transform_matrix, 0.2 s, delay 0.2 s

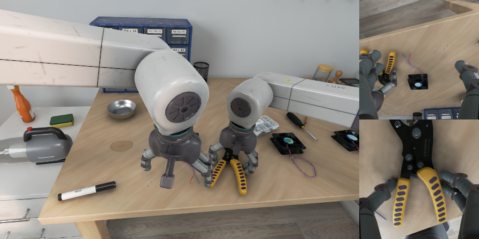R 685 -223 17, 9 -6 -99, -39 -92 2, 73, tips 0 -46 145, 12 43 147, -12 44 147. L 590 -50 118, 23 -8 -97, 29 96 -1, 119, tips 0 68 145, 12 -68 146, -12 -67 147. Camera 313 -12 464, 80 -11 -59, -10 -99 4
right matrix: 0.918 -0.386 0.091 0.685 -0.381 -0.922 -0.062 -0.223 0.108 0.023 -0.994 0.017; gripper: 0.073; thumb: 0.000 -0.046 0.145; index: 0.012 0.043 0.147; middle: -0.012 0.044 0.147
left matrix: -0.928 0.292 0.232 0.590 0.280 0.956 -0.084 -0.050 -0.247 -0.013 -0.969 0.118; gripper: 0.119; thumb: 0.000 0.068 0.145; index: 0.012 -0.068 0.146; middle: -0.012 -0.067 0.147

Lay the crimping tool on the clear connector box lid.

right matrix: 0.918 -0.386 0.091 0.684 -0.381 -0.922 -0.062 -0.222 0.108 0.022 -0.994 0.018; gripper: 0.065; thumb: 0.000 -0.041 0.145; index: 0.012 0.035 0.147
left index: 0.012 -0.067 0.147
